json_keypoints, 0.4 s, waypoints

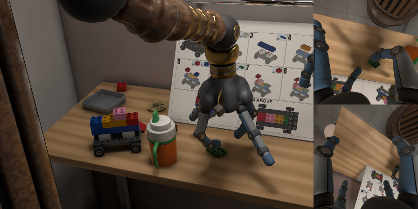R 603 -336 220, 0 0 -100, 0 100 0, 195, tips 0 -110 179, 109 0 179, 0 109 179, -109 0 179. L 517 -75 58, -3 -4 -100, -94 34 1, 45, tips 0 32 163, 144 0 160, 0 -32 163, -143 0 160. Base. Camera -314 -594 716, 66 58 -48, 62 -78 -10
{"right": {"points": [603.5, -335.9, 340.3, 603.3, -443.3, 220.0, 603.4, -227.9, 220.6], "thumb": [0.0, -109.6, 178.9], "index": [109.4, 0.0, 179.0], "middle": [0.0, 109.4, 179.0], "ring": [-109.4, 0.0, 179.0]}, "left": {"points": [520.3, -69.5, 178.0, 486.3, -64.0, 58.5, 547.5, -85.9, 57.8], "thumb": [0.0, 32.4, 163.0], "index": [143.5, 0.0, 159.8], "middle": [-0.1, -32.2, 162.8], "ring": [-143.4, -0.1, 160.0]}, "base": [0.0, 0.0, 0.000]}

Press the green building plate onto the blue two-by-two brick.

{"right": {"points": [603.7, -335.9, 340.2, 603.4, -443.1, 219.8, 603.5, -227.7, 220.6]}, "left": {"points": [535.1, -41.0, 150.9, 503.3, -31.8, 31.0, 565.7, -50.9, 30.7], "thumb": [0.0, 32.2, 162.2], "index": [146.6, 0.0, 156.9], "middle": [-0.1, -32.5, 162.9], "ring": [-147.1, 0.1, 156.2]}, "base": [0.1, 0.1, 0.000]}
